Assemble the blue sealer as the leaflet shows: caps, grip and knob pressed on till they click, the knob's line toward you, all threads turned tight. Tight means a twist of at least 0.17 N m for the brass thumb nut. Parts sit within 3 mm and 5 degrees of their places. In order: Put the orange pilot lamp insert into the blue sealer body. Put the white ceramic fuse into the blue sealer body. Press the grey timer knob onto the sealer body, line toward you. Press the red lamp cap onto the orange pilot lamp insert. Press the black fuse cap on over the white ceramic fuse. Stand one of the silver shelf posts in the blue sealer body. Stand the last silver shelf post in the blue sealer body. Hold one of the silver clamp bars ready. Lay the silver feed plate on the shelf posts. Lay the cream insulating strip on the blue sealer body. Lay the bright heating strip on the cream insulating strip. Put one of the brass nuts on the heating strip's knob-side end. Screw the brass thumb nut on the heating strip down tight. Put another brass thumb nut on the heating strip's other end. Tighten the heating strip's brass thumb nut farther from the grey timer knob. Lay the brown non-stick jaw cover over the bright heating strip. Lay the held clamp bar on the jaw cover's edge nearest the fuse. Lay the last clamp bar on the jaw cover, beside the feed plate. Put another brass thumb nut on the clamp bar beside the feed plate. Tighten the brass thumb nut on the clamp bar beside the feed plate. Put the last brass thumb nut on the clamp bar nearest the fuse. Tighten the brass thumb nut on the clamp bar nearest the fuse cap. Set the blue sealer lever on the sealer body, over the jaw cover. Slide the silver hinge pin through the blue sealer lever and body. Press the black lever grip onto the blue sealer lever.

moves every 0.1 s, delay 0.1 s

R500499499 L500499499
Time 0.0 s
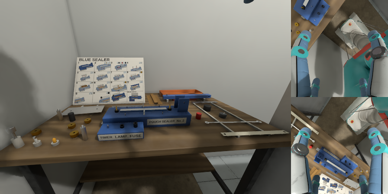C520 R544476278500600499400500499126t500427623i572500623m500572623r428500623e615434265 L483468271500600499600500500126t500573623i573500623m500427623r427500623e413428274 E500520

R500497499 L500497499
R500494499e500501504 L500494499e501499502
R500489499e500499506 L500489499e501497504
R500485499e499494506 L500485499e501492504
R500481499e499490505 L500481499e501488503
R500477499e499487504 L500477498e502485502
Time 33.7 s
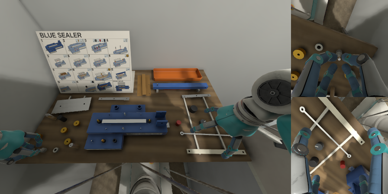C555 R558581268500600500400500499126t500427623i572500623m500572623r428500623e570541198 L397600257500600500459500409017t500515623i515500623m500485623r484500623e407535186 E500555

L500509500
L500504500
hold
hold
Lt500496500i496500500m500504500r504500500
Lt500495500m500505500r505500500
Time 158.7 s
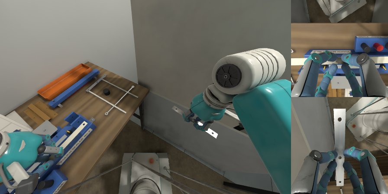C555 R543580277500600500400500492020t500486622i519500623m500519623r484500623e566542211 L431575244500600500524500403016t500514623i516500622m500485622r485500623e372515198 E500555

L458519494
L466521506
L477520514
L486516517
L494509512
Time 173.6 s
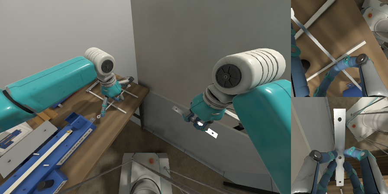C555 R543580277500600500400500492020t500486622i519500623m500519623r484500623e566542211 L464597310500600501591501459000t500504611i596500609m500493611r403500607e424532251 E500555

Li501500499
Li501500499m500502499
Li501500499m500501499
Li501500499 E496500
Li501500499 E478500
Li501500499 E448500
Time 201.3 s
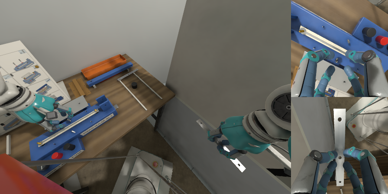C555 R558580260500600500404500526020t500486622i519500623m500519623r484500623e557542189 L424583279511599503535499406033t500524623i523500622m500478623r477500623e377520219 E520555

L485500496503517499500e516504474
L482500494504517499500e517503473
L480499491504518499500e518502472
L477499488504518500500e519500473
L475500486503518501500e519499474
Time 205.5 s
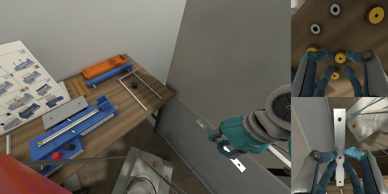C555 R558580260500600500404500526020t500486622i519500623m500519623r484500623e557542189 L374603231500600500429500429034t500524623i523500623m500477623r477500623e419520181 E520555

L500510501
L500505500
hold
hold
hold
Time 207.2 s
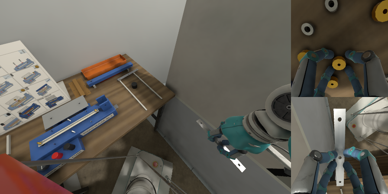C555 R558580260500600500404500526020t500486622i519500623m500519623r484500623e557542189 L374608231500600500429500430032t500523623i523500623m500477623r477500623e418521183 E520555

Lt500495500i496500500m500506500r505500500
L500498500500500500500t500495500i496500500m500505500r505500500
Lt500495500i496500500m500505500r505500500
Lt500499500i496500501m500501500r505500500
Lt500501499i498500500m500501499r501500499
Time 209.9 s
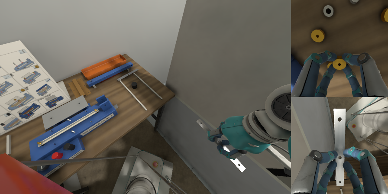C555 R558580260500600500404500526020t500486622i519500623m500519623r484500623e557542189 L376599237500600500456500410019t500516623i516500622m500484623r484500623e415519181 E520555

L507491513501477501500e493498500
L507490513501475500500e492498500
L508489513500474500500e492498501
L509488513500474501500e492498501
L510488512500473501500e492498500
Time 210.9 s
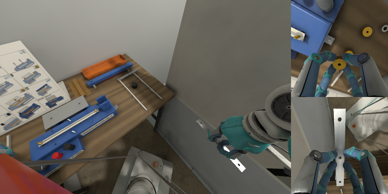C555 R558580260500600500404500526020t500486622i519500623m500519623r484500623e557542189 L387589249500600500547500412019t500516623i516500622m500484623r484500623e407517182 E520555

L510490506500477500500e494498500
L509491505500479501500e494498500
L508492504500481501500e495498500
L508492504500484500500e495498500
L507493503500486500500e496498501
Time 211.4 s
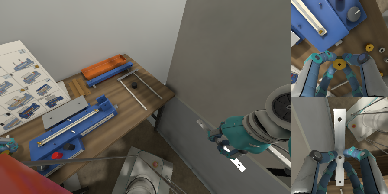C555 R558580260500600500404500526020t500486622i519500623m500519623r484500623e557542189 L391585252500600500574500433019t500516623i516500622m500484623r484500623e404516182 E520555

L506495502500489500500e497499500
L504496501500491500500e498499500
L502497501500494500500e498499500
hold
hold
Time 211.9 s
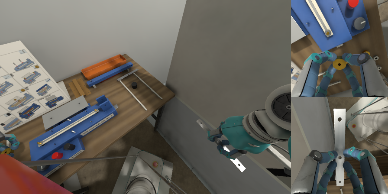C555 R558580260500600500404500526020t500486622i519500623m500519623r484500623e557542189 L394583253500600500585500447019t500516623i516500622m500484623r484500623e402515182 E520555

L504499503500492500500
L507499507500483500500t500491496i488501494m499514493r513501494
L510499511501474500500i488501494m499514493r513501494
L512501513501469500500i488501494m499514493r513501494
L512502512500469501500i488501494m499514493r513501494
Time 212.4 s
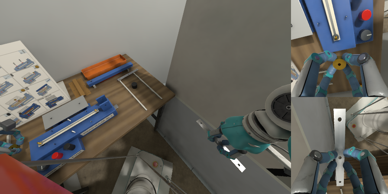C555 R558580260500600500404500526020t500486622i519500623m500519623r484500623e557542189 L397584257501600501598500479019t500516623i516500622m500484623r484500623e412522185 E520555

L511503511499472501500i488501494m499514493r513501494
L511505511500478500500i488501494m499514493r513501494
L510507511500483500500i488501494m499514493r513501494
L506505506500491501500i488502494m499514493r513502494
L502501502i488502495r513502494
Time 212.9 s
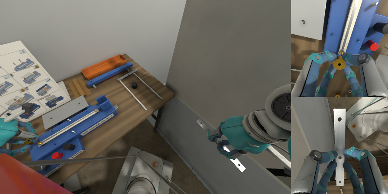C555 R558580260500600500404500526020t500486622i519500623m500519623r484500623e557542189 L402587262500600500599500516019t500516623i516500622m500484623r484500623e423529192 E520555

L500499500500500500500i488502495r513502494
Li488502495r513502494
L500499499i488502494m499514493r513502494
L501500498i488502494m499514493r513502494
L503501497i488502494m499514493r513502494
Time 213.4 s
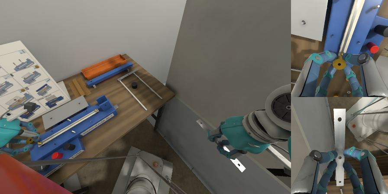C555 R558580260500600500404500526020t500486622i519500623m500519623r484500623e557542189 L402587262500600500599500516019t500516623i516500623m500484623r484500623e423529192 E520555

L503502498i488502494m499514493r513502494
L501503499i488502494m499514493r513502494
L500504500i488502494m499514493r513502494
L500504500i488502494m499514493r513502494
L501504500i488502494m499514493r513502494
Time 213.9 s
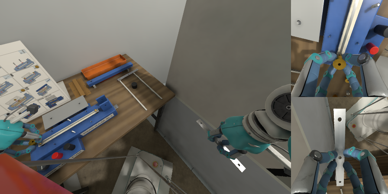C555 R558580260500600500404500526020t500486622i519500623m500519623r484500623e557542189 L403589261500600500599500516019t500516623i516500622m500484623r484500623e424529192 E520555

L501505500i488502494m499514493r513502494
L500505500i488502494m499514493r513502494
L500504500i488502494m499514493r513502494
L500502500i488502494m499514493r513502493
Li489502494m499514493r513502493
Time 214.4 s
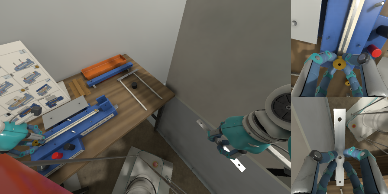C555 R558580260500600500404500526020t500486622i519500623m500519623r484500623e557542189 L403592261500600500599500516019t500516623i516500622m500484623r484500623e424529192 E520555

Li489502495m499514494r514502494
Li489502495m499514494r514502494
Lt500493497i492502496m499511495r510502495
L500499500t500498499i497501499m500504498r504501498
L500498500t500501500i501500500m500499500r499500500
L500497500t500502500i502500500m500498500r498500500
L500497500t500503500i503500500m500497500r497500500
L499497500t500504500i504500500m500496500r496500500
L498497500t500512500i512500500m500488499r489500499
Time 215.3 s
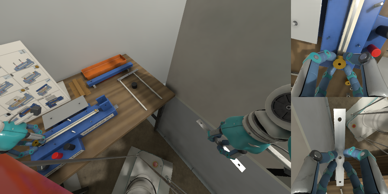C555 R558580260500600500404500526020t500486622i519500623m500519623r484500623e557542189 L403591261500600500599500516025t500519623i519500622m500481624r481500623e424529192 E520555

L498497500t500519500i520500500m500481499r481500499
L498497499t500524500i526500501m500475500r475500500
L497497499500500501500t500526500i529500500m500473500r472500500
L497498499t500522500i524500500m500476500r476500500
L497499500
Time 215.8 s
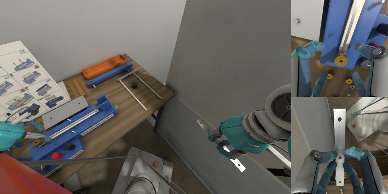C555 R558580260500600500404500526020t500486622i519500623m500519623r484500623e557542189 L402590261499600500599501516092t500553624i553500624m500448624r448500624e424529192 E520555

L497499500
L497499500
L497499499500500501500
L497499499
L497498499
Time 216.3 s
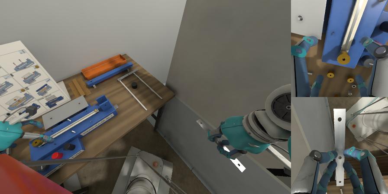C555 R558580260500600500404500526020t500486622i519500623m500519623r484500623e557542189 L400590261498600500599502516105t500559623i560500623m500441624r441500623e423529192 E520555

L497498499
L497499499
L497499500500500501500
L497499500
L497499500
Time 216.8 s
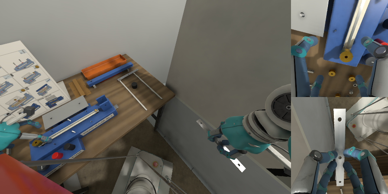C555 R558580260500600500404500526020t500486622i519500623m500519623r484500623e557542189 L399590261497600500599503516105t500559623i560500623m500441624r441500623e422529192 E520555

L496499499
L497499499
L497499499499500501500
L497498499
L497498500
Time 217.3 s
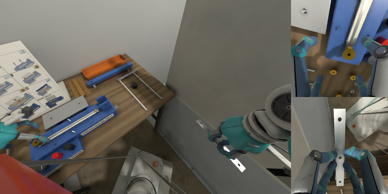C555 R558580260500600500404500526020t500486622i519500623m500519623r484500623e557542189 L397590260497600499599504516105t500559623i560500623m500441624r441500623e421529192 E520555

L496499499
L496499499
L496499499
L496500500500500501500
L496501500
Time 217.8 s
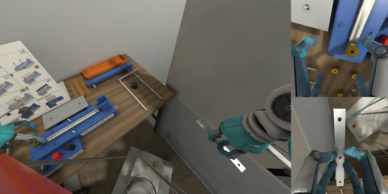C555 R558580260500600500404500526020t500486622i519500623m500519623r484500623e557542189 L395590260496600499599504516105t500559623i560500623m500441624r441500623e420529192 E520555

L497501499
L497500499
L495500498
L490500494
L485500488
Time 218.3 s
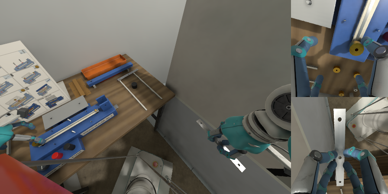C555 R558580260500600500404500526020t500486622i519500623m500519623r484500623e557542189 L392590259496600500599504516108t500561623i560500623m500441624r441500623e419528191 E520555

L485499487
L486499489t500493501e492494493
L487499495t500490502
L489499500t500489502
L493499505t500491501
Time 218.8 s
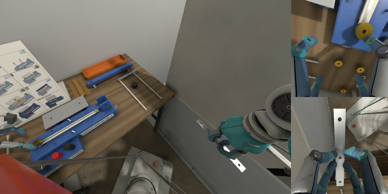C555 R558580260500600500404500526020t500486622i519500623m500519623r484500623e557542189 L386590255496600499599504515106t500560623i560500623m500441624r441500623e416526189 E520555

L497499507
L499499510
L501499510t500503500
L505499511t500505500
L508499512t500507500
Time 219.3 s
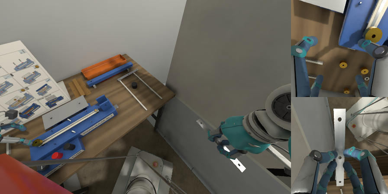C555 R558580260500600500404500526020t500486622i519500623m500519623r484500623e557542189 L386590259495600499599505516099t500553624i560500623m500441624r441500623e414528192 E520555

L511499511t500509499
L513500509500500500500t500512498
L513500504t500515498
L512500499t500515498
L508499495t500510498
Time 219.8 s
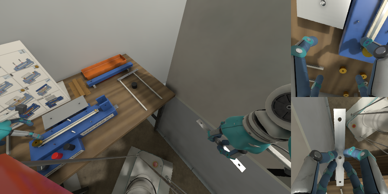C555 R558580260500600500404500526020t500486622i519500623m500519623r484500623e557542189 L390590263495600499599505516107t500561623i560500623m500441624r441500623e415530194 E520555

L504499494t500500499
L500499492t500495501
L498499490t500494501
L496499488t500495501
L493499488t500493502
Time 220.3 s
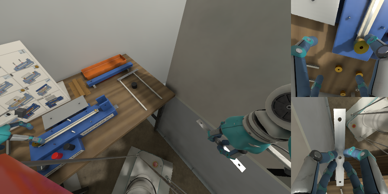C555 R558580260500600500404500526020t500486622i519500623m500519623r484500623e557542189 L391590259496600499599505516112t500566622i560500623m500441624r441500623e418528191 E520555

L489499488t500492502
L487499491t500489502
L487499495t500487502
L489499500t500486502
L492499505t500490501
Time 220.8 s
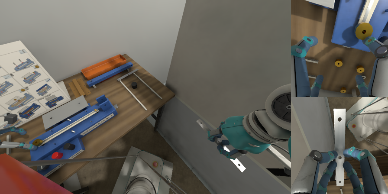C555 R558580260500600500404500526020t500486622i519500623m500519623r484500623e557542189 L387591255495600499599505515105t500559623i560500623m500441624r441500623e416526189 E520555

L496499506t500499500
L499499508t500505500
L502499510
L505499512t500506499
L509500512t500507499
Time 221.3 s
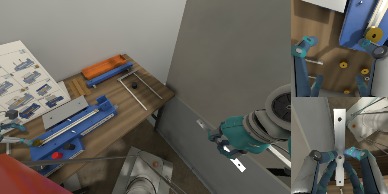C555 R558580260500600500404500526020t500486622i519500623m500519623r484500623e557542189 L386590259495600499599505516099t500553624i560500623m500441624r441500623e414528192 E520555

L511500511t500509499
L513500509t500512498
L513500504t500514498
L512499499t500514497
L508499496t500510498
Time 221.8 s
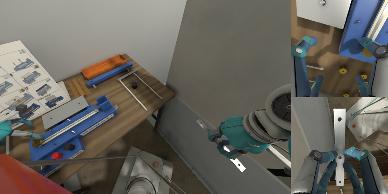C555 R558580260500600500404500526020t500486622i519500623m500519623r484500623e557542189 L390591263495600499599505516109t500563622i560500623m500441624r441500623e416530194 E520555

L504499494t500502500
L501499492t500496501
L499499490t500494502
L499499493t500494501
L498499496t500493501
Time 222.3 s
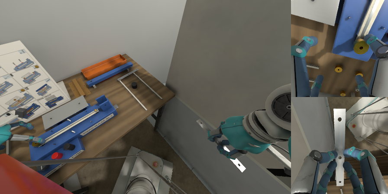C555 R558580260500600500404500526020t500486622i519500623m500519623r484500623e557542189 L391591259495600499599505516111t500565622i560500623m500441624r441500623e418528192 E520555

Lt500492501
Lt500492501
L497499498t500491501
L493499494t500490501
L489499489
L486499487t500488502
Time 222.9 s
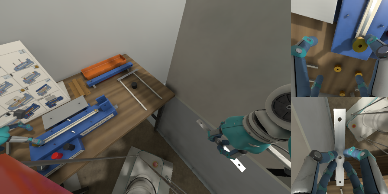C555 R558580260500600500404500526020t500486622i519500623m500519623r484500623e557542189 L390591257496600499599504516113t500566621i560500623m500441624r441500623e418527190 E520555

L485498490500500502500t500485503
L486498496t500484503e491496497
L490499501t500490501
L495500503t500502500
L497499506t500507499
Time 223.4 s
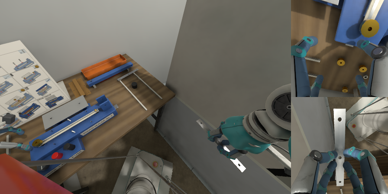C555 R558580260500600500404500526020t500486622i519500623m500519623r484500623e557542189 L385591255494600499599506516098t500551624i560500623m500441624r441500623e415526189 E520555

L499499508t500508499
L501500510
L505500511
L508499512t500504499
L510499511
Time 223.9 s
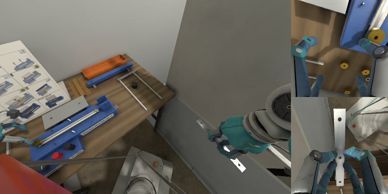C555 R558580260500600500404500526020t500486622i519500623m500519623r484500623e557542189 L385591259494600499599506516100t500554624i560500623m500441623r441500623e414527192 E520555

L512500509t500510499
L513500505t500512499
L513500500t500513498
L509500495t500512498
L505500492t500508498
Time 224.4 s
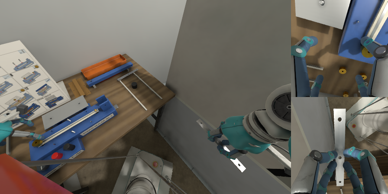C555 R558580260500600500404500526020t500486622i519500623m500519623r484500623e557542189 L390591262494600500598506517110t500564623i560500623m500441624r441500623e416529194 E520555

L501499490
L498499489t500497501
L496499488t500494501
L493499487t500491502
L490499489t500489502
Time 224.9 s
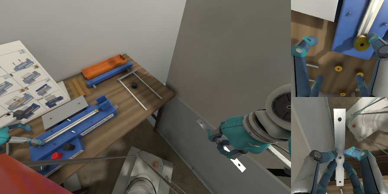C555 R558580260500600500404500526020t500486622i519500623m500519623r484500623e557542189 L390591257495600499599505516115t500569621i560500623m500441624r441500623e417527189 E520555

L487499492t500487503
L487499496t500485503
L489499500t500486502
L494500503t500494500
L497499506t500503500
